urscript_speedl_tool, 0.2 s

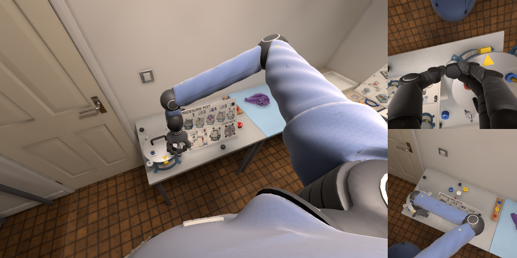R -88 735 442, 0 100 0, -99 0 -13, 23, tips 0 -24 176, 15 21 178, -15 22 178. Base. Head -19 50. Camera 902, 0 77 63, 100 0 0

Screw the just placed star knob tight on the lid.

speedl(in_tool([0.003, 0.000, 0.000, -0.01, -0.04, 1.81]), a=5)
rq_move(241)
set_thumb([0.000, 0.000, 0.000])
set_index([0.000, 0.000, 0.000])
set_middle([0.000, 0.000, 0.000])
set_base([0.000, 0.000, 0.00])
set_head([0.00, 0.00])
